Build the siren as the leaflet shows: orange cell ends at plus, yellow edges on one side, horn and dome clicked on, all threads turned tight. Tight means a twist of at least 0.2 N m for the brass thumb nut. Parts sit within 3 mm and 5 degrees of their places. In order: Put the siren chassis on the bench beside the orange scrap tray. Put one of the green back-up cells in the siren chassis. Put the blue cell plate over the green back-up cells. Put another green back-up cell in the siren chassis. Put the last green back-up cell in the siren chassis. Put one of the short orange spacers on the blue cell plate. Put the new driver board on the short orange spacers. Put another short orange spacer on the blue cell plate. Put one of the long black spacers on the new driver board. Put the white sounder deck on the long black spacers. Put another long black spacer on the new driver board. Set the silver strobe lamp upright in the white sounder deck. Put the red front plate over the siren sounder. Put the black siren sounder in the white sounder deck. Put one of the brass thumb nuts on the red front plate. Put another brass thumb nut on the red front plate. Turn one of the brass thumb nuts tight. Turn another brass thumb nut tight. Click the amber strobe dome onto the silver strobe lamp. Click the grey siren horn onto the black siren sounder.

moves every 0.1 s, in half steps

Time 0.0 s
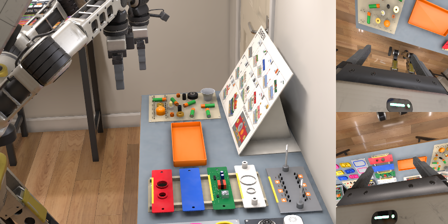C528 R462656586500600500491500600110e431614522 L472678666500600500509500400110e411635704

hold
B505500500
B517500500
B533500500
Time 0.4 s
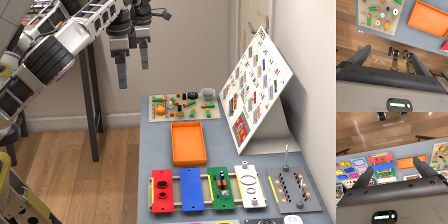C528 R466656586500600500491500600110e434614522 L475678667500600500509500400110e414635704

B547500499
B554500499
B554500500
B547500500
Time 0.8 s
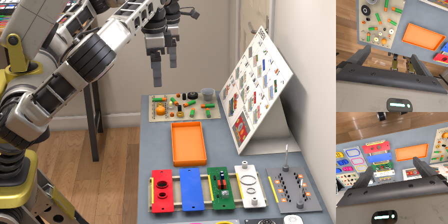C528 R489657588500600500491500600110e455614524 L499678669500600500509500400110e435635706

B535500500
B518500500
hold
hold
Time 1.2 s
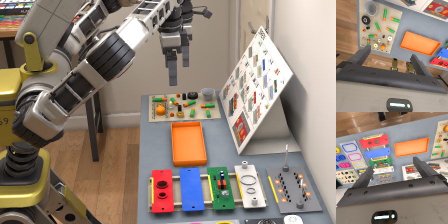C528 R496656589500600500491500600110e465615525 L505678669500600500509500400110e445635706

hold
hold
hold
hold
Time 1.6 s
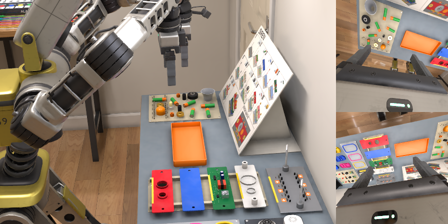C528 R495656589500600500491500600110e465614525 L505678669500600500509500400110e444635706

R505504496500500500460
R531522480500500493460
R559542463502502487460
R584558448502502482466
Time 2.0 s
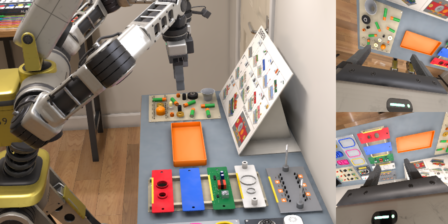C528 R504662583506600501492500600049e466617521 L505678669500600500509500400110e445635706

R597568440502502479500e512536457
R602570436502502479500e511536459
R600568435502502479500e510538464
R601568438501502477500
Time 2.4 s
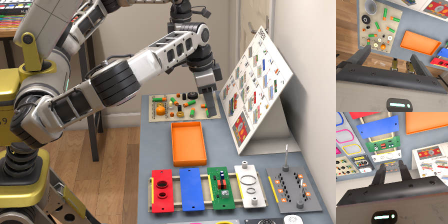C528 R525677569521598502493500600036e469625513 L505678669500600500509500400110e445635706

R601570438501502477500
R602568436501502477500
R602568436501502477500
R602568436501502477500
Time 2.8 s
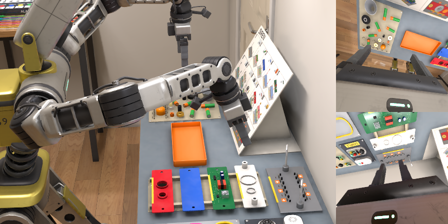C528 R546692556537593502495500600036e471635507 L505678669500600500509500400110e445635706

R602568436500502478500e518546495
R601566438502502479500e518544502
R596562442502502479500
R576550453501502481500
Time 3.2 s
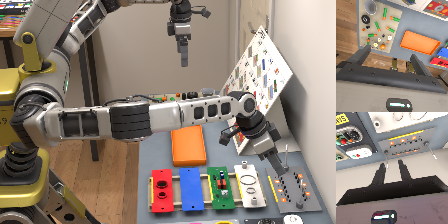C528 R566706542549587502496500600036e476645507 L505678669500600500509500400110e445635706

R554534467500502486500
R534520482501502491500
R520510492
R508504496499500497500
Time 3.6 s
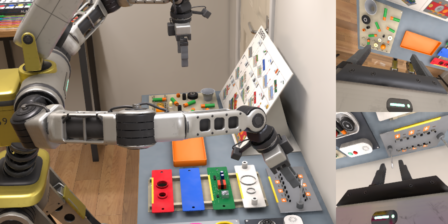C528 R572710539554584502497500600036e478651509 L505678669500600500509500400110e445635706

hold
hold
hold
R513520502
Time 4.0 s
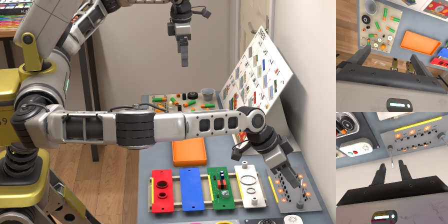C528 R573710538555584502497500600036e478651509 L505678669500600500509500400110e445635706

R528542502
R534554504
R532548503
R523536501
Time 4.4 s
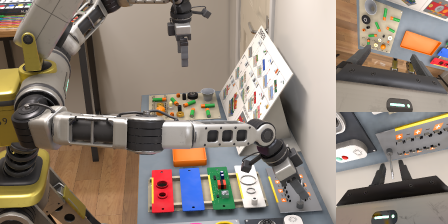C528 R579721539554584502497500600036e482659516 L505678669500600500509500400110e445635706

R517526500
R510514500
R504506501
hold
R500502500
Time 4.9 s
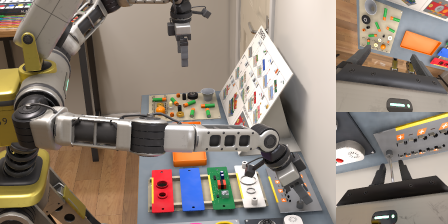C528 R581724539554584502497500600036e483662519 L505678669500600500509500400110e445635706

R500502500500500500464
hold
hold
hold
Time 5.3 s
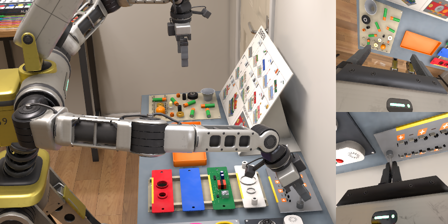C528 R581724539554584502497500600005e483662519 L505678669500600500509500400110e445635706

R500496500
R500480500
R500458500
R501442503
R499438504
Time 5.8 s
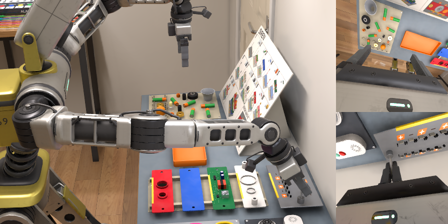C528 R581718539554584500496503600006e483659519 L505678669500600500509500400110e445635706

R497446501
R498454499
R499468502
R498480503
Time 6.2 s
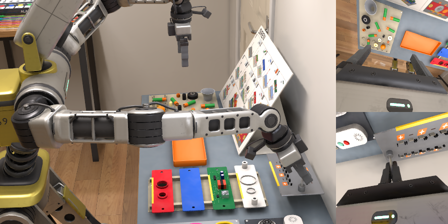C528 R581710538554584500497502600006e482655518 L505678669500600500509500400110e445635706

R498490503
R499494502507500500500
hold
hold
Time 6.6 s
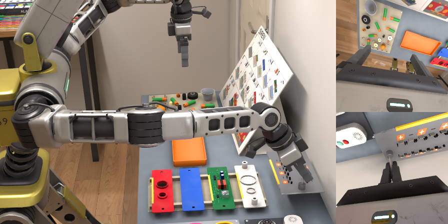C528 R581709539554584501497501600006e482655518 L505678669500600500509500400110e445635706

R497494501
hold
R490494500506500499500 L509520501
R476494503 L524556504500502500500
R456494504 L540590505
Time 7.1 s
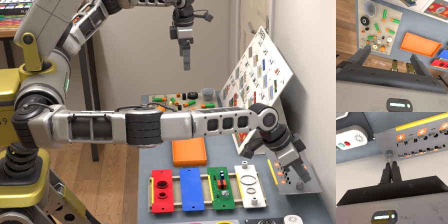C528 R579709539555584501497501600006e481654515 L508684669500600500508500400110e446637706

R434492508506500502500 L550610508500502500500
R413492511e460458439 L555618508500502500460e543542483
R398492518e455458438 L555620508499504497460
R387494524 L549606507499504497460
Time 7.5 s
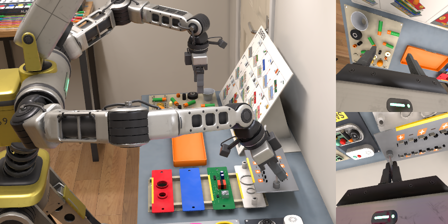C528 R563708541555584502497500600006e473646503 L519708671499600500506500400070e455646702

R385496530 L538582504501502498487
R387496534e465492459 L527552504
R390496541e474504468 L515530503
R391494546e480504476 L506514502
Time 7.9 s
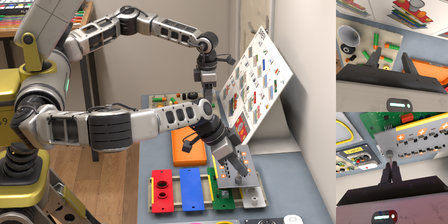C528 R539708548554584502497500600006e465643494 L525721672500600500505500400057e460653699

R395496551
R398498556
R401498563
R405498568
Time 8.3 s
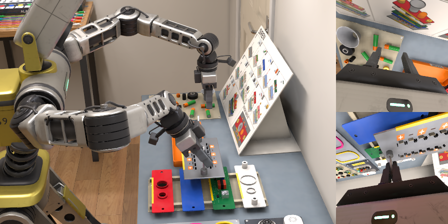C528 R517708560555584502497500600006e465641494 L526722672500600500505500400057e460653699

R407502572
R411504577e539476575
R415506582e542478594
R422508585e543488607
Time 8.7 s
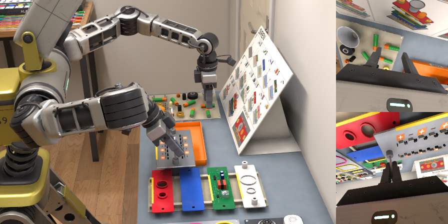C528 R499710577555584501497500600006e473636509 L526721672500600500505500400057e460653699

R429512587e537500615
R437512585e527506616
R450516577e518512605
R465514561e511516580
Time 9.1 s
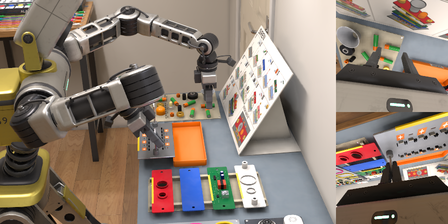C528 R486714595555584501497501600006e481637534 L525722672500600500506500400057e460653699

R480510544e504516554
R489504526e501512530
R495500511e498508511
hold
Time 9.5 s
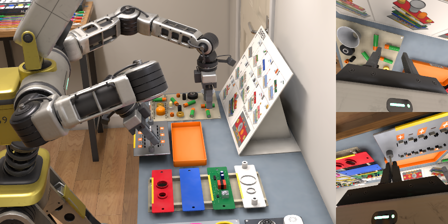C528 R483716601554584501497500600006e482639542 L526722672500600500505500400057e460653699

hold
hold
hold
R504508501504502501500
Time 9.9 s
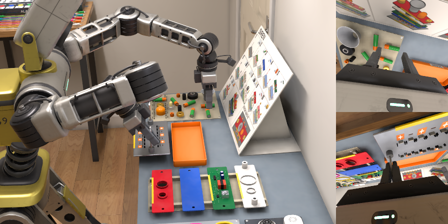C528 R483716601554584502497500600006e482639542 L525722672500600500505500400057e460653699

R509520501504504501500
R506524502
R502522501506502499500
R499518502
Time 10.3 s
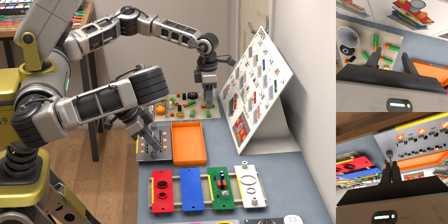C528 R484721601554584501499500600006e483642543 L526722672500600500505500400057e460653699

R499512502 L500504500
R499506502 L500522500
R500506500500500500530 L498538499
L498538499500502500500
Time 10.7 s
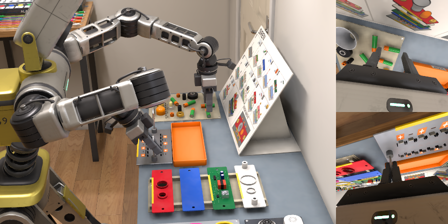C528 R485724601555584500499500600007e484644544 L525726671500600500506500400057e460655698

R494494501 L500526500
R486466500 L499514502
R475434497 L500506500500500500485
R465410498 L500502500
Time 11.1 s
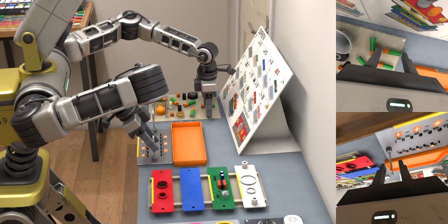C528 R482717601555584501499500600036e483640543 L525730672500600500505500400049e461657698

R467408492499506504532 L498496496500498500500
R496438463500536514500 L485478480500486500500
R528476434503566524500 L471460458500470500500
R552510417510586531500 L454462430500452500500
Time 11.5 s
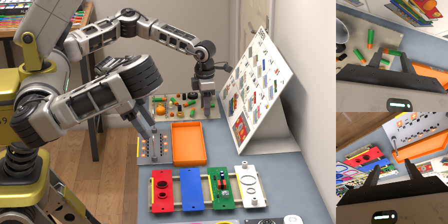C528 R480703594545588489524499597068e480634535 L522726667500600500515500401049e460654699

R564534413515594532500e502540409 L438474409499438502500e494466498
R569544414520596531500e494546406 L430488401499430502500e501468488
R568544418524596526500 L429494398499428502500e508474481
R567542423528594519500 L429498398500428500500e514476473
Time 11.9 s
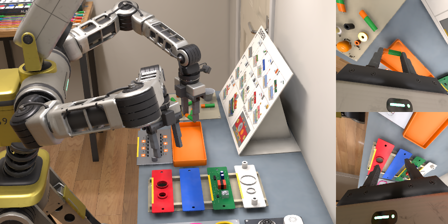C528 R494711576513598483581500558068e478643515 L508722647500600500559500420049e460648697

R566538431529586515500 L429498398500428500500e520474463
R554528445523568509500 L427500397499426502500e523476455
R538520463517548504500 L429500398497426501500e526474445
R524512480510528500500 L432500405497430501500
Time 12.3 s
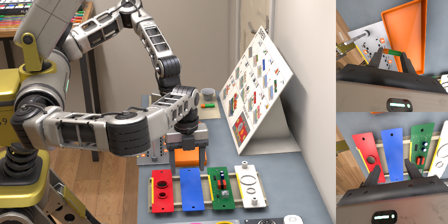C528 R505718563499600497600501510068e473651501 L492722626500600500592500461049e464642687

R514504490506514499500 L437500411500436500500
R505502496503506499500 L451500430500450500500
R501500498 L467500453500464500500
L480498472499478502500
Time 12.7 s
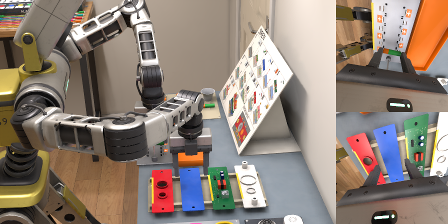C528 R507719562499600500600501503068e472652500 L481722611500600500600500497049e468638676

L490500483499488502500
hold
L498500499498498499500
hold
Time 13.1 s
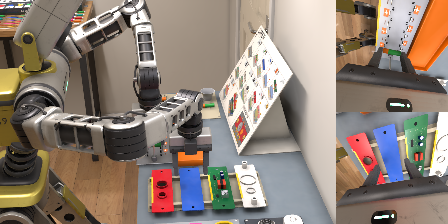C528 R507718562500600500600500503068e472652500 L480722609500600500600500502049e469638674

hold
L503514502
L506528502
L504534501
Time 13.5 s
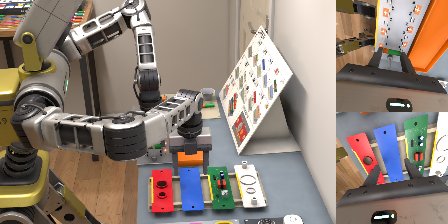C528 R507718562500600500600500503068e472652500 L480725609500600499600500503049e469640674

L502528501
L500518500
hold
L500502500
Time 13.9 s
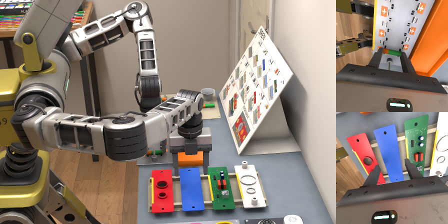C528 R507718562500600500600500503068e472652500 L481729609500600499600500503049e471642673

hold
hold
R498512499 L500502500500500500510
R498524499 L500498500500500500508
R498542499 L500482500
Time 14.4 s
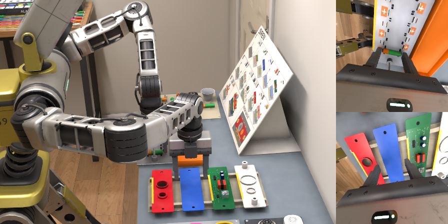C528 R507722562500600500600500503068e473653500 L480729609500600499600500503057e471642673

R500550500 L504468508500496500500
R500544500 L522474546502472501500
R500530500 L541486586500446500500e468488565
R500516500 L550494607500432500500e461492575
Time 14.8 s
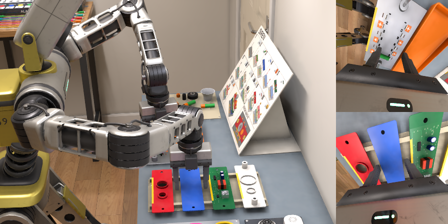C528 R507730562500600500600500503068e474657500 L486724621500600499596500529057e466639681

R500506500500500500482 L553496611500430500500e459498571
R500502500 L554496612500430500500
R500496500 L553494614500430500500
R500478500 L553494614502430501500
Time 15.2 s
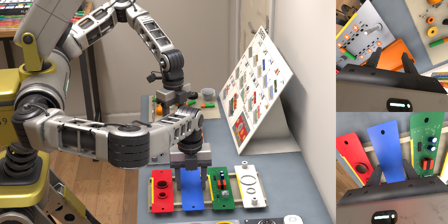C528 R507730562500600500600500503057e474657500 L498723645500600499569501573057e458640696

R500458500 L553496611503430499500e468524546
R500456500 L550496607503432499500
R500466500498500499504 L547496602500436500500
R500478500 L538496579500450500500
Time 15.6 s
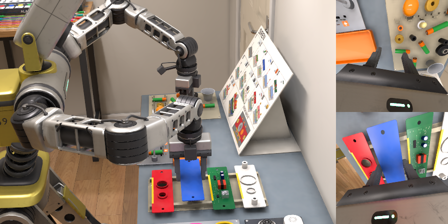C528 R507722562500600500600500503057e473654499 L509722667500600499526501596057e452644704

R500486500500500500500 L526498554500466500500
R500494500 L516500530503482499500e497514508
L509500516503490499500e497516508
L504500508
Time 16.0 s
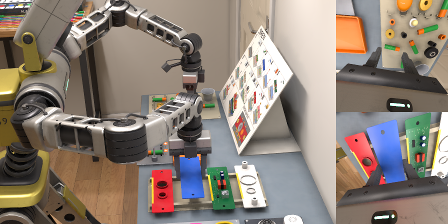C528 R507720562500600500600500503057e473653499 L512722673500600500513500599057e451647706

hold
L500500500500500500500
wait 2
L499508497500502500500
L499518497
L498528499500502500500
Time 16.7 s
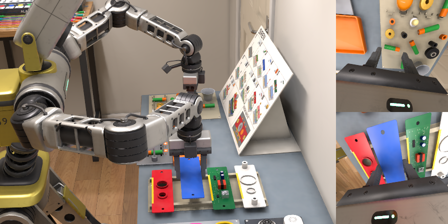C528 R507721562500600500600500503057e473653499 L512723673500600500514500599057e451648706

L500532500
L498528499
L500518500
L500510500
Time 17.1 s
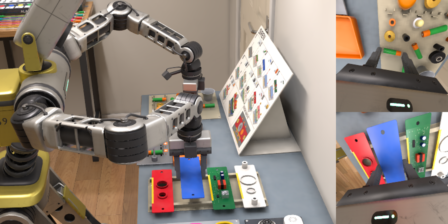C528 R507721562500600500600500503057e473653499 L512729673500600500514500599057e452651706

L500504500500500500485
L500502500
hold
hold
L498496496500504500500
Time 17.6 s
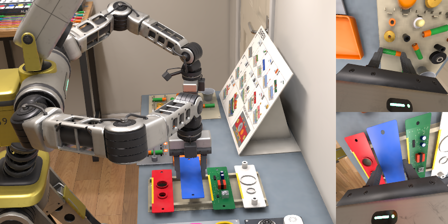C528 R507721562500600500600500503057e473653499 L512730673500600500514500599049e453651706

L489480478500516500500
L475460451500532500500
L459460421500552500500
L448474399500568500500
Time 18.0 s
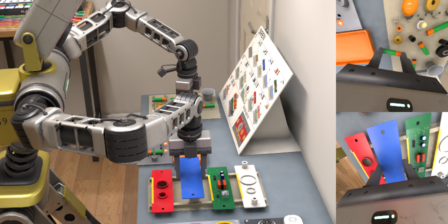C528 R507721562500600500600500503057e473653499 L507724663500600500536500593049e452648705

L443488388500574500500e521480473
L441494387499576502500e530482463
L441498387499576502500e536486454
L441500387497576501500
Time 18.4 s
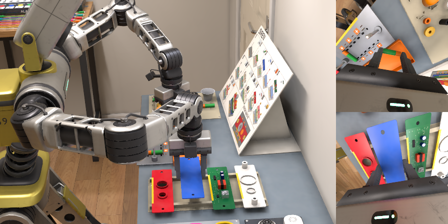C528 R507721562500600500600500503057e473653499 L494722640500600500580500560049e458644698

L444500391497574501500
L448500399500568500500
L458500420500552500500
L471500444499536502500
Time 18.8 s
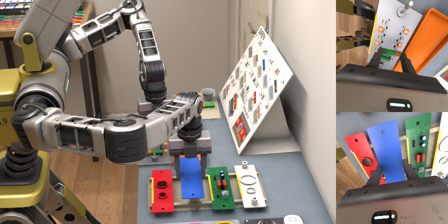C528 R507721562500600500600500503057e473653499 L483722619500600500599500515049e466643685

L484500467499522502500
L492500483500512500500
L497500493
L498500499498502499500
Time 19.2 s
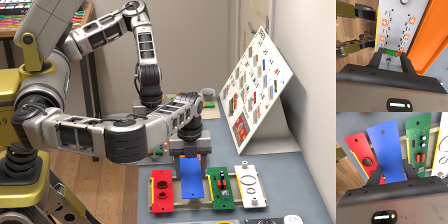C528 R507721562500600500600500503057e473653499 L480722614500600500600500503049e468643681

hold
L500500500500500500500
hold
L500502500
